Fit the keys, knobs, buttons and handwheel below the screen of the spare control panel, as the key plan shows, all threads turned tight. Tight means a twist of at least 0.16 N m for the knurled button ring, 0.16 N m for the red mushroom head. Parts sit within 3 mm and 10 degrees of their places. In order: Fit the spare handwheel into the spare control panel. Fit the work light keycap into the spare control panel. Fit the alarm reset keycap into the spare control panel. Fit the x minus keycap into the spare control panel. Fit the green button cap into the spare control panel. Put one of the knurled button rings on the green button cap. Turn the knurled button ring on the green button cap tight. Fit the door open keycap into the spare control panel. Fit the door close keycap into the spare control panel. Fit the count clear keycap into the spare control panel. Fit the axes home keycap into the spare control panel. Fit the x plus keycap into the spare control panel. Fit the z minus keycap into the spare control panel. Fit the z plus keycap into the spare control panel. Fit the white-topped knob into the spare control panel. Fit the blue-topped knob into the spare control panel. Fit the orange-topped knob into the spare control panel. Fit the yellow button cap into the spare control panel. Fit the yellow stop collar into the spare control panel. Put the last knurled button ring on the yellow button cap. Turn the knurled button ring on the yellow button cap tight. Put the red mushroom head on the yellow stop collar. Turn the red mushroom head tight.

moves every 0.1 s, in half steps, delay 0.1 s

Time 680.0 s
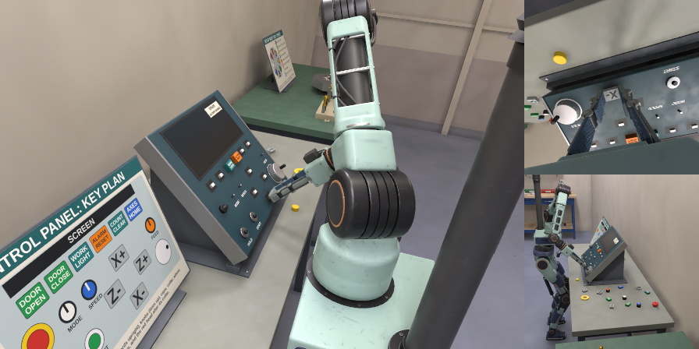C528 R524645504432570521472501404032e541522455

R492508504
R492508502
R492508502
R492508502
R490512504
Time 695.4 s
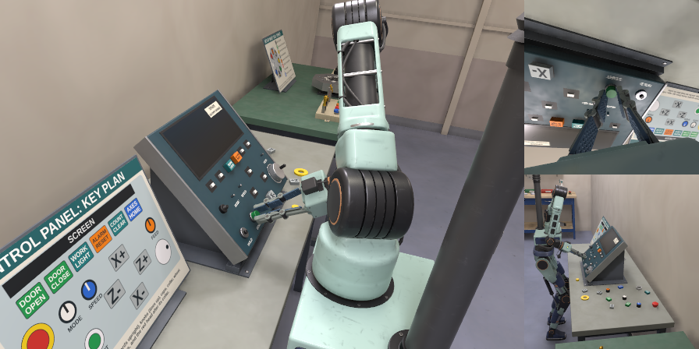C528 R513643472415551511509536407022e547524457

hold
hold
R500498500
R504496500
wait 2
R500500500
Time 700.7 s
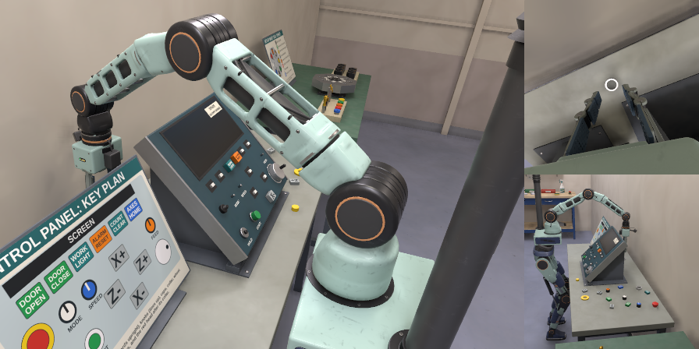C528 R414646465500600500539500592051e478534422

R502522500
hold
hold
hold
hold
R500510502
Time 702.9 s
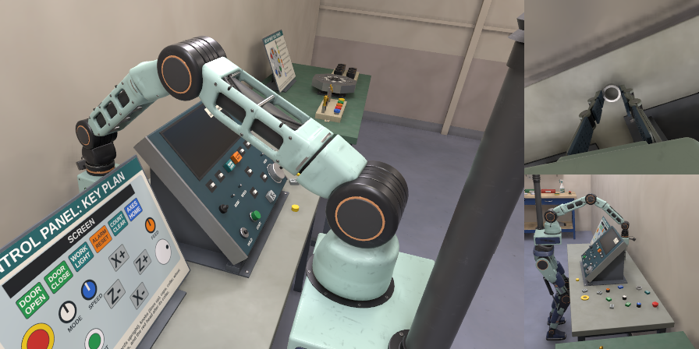C528 R415663465500600500538500593038e475543424

R483440487500494500500
R467430473500490500500
R458418456500488498500
R460410444500488498500
R471406437498488500500
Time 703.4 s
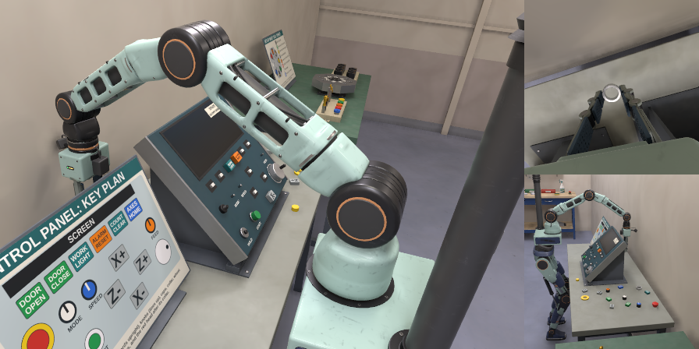C528 R407641456500600501529499596038e476534417

R483404433498488500500e514452455
R495402430500486500500
R503400426500486500500
R511400426500486498500
R517400427498486498500
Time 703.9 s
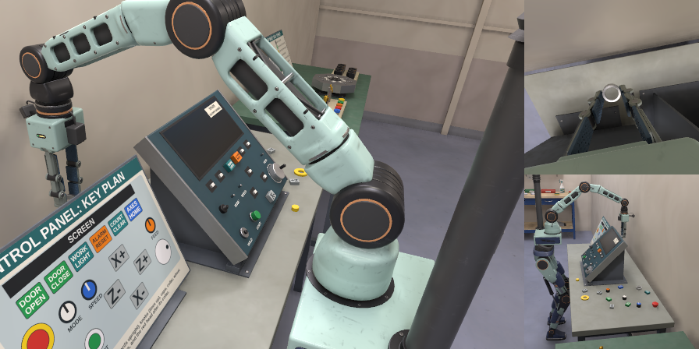C528 R406615436499600501517500599038e484518405

R521400427498486498500
R525400427498484498500
R523400427498482498500
R519400429500478498500
R505404434500474498500
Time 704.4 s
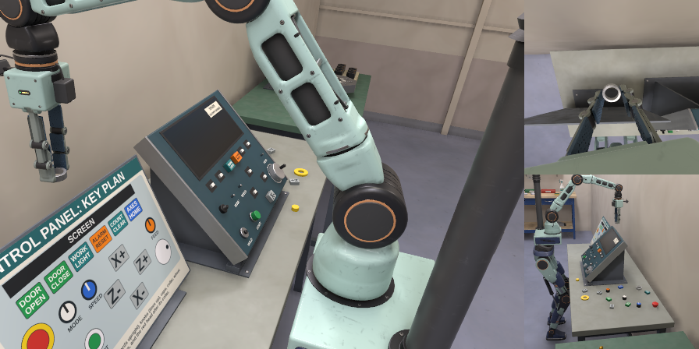C528 R412590418499600500503500600038e495507397

R488412441498470498500
R466434459498466498500
R451456474500466500500
R463470478500468500500
R487472473498470500500
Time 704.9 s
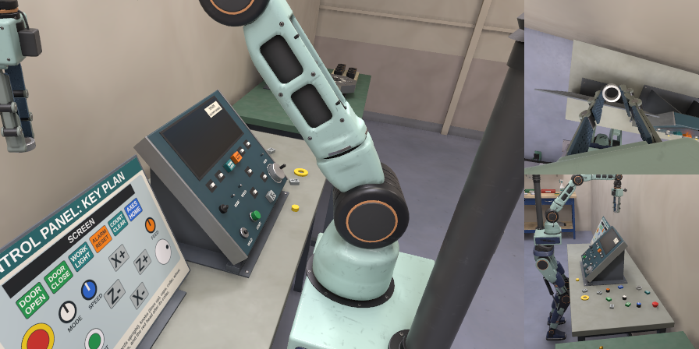C528 R405571406500600500474500596038e493508394

R507468470498478502500
R513468473500486502500
R509480482500492500500
R502494496500498498500
hold
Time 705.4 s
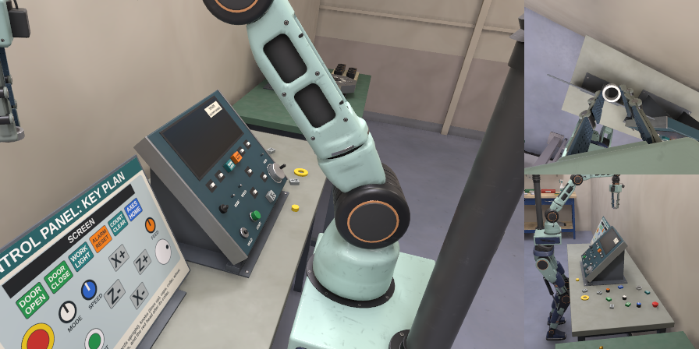C528 R407564400500600500459500591038e493508392

hold
R500500500
hold
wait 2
B499498501
B498496502
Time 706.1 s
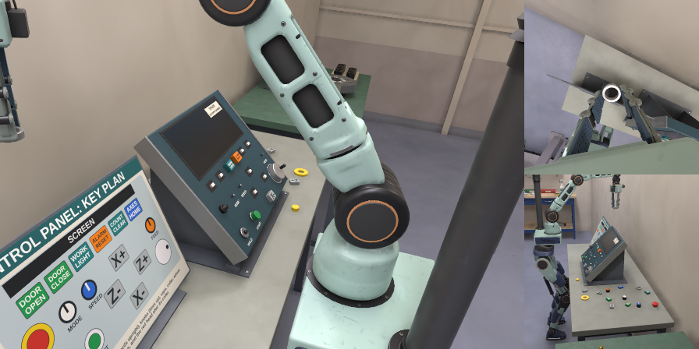C528 R407564400500600500459500591038e493508392

B497494503
B497493504
B496491505
B495489506
B494486507
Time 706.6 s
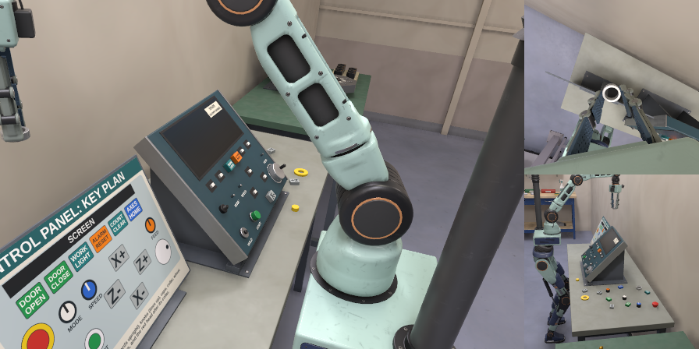C528 R409564401500600500458500591038e495508394

B493484508
B492483509
B491482510
B490480511
B490478512
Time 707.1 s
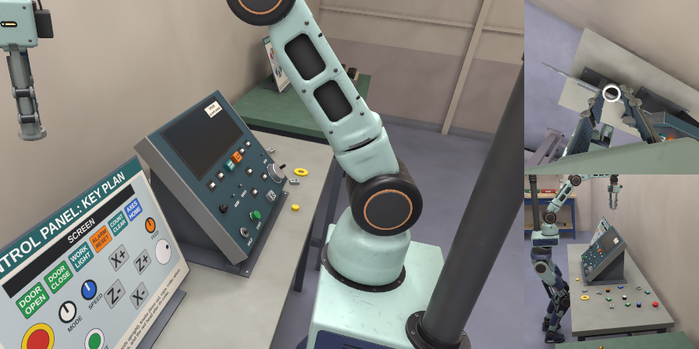C528 R415564404500600500455500589038e501508400

B489477512
B488475513
B488473514
B488472515
B487470515
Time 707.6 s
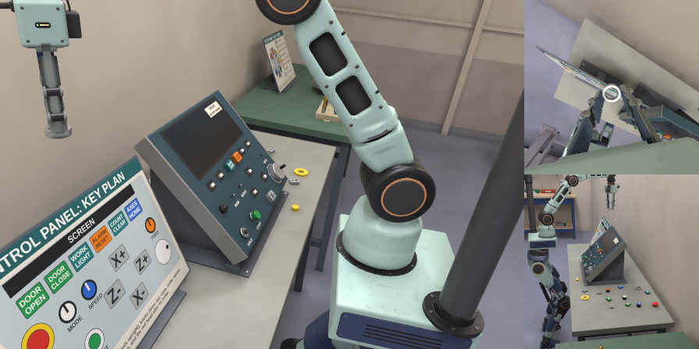C528 R423564408500600500451500587038e510508408

B485469516
B485468517
B485466518
B484465518
B484465519
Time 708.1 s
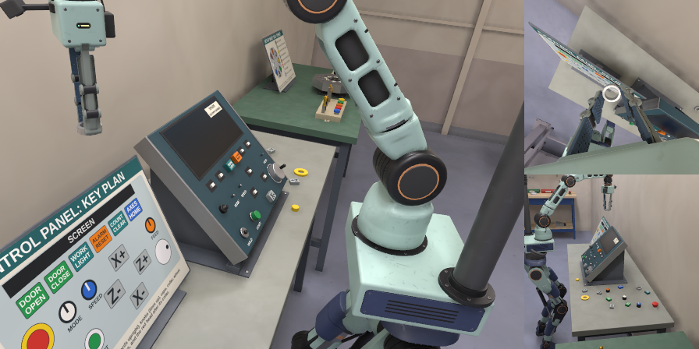C528 R434564414500600500446500584038e520508420

B484464519
B483463520
B482462520
B482462520
B482460521
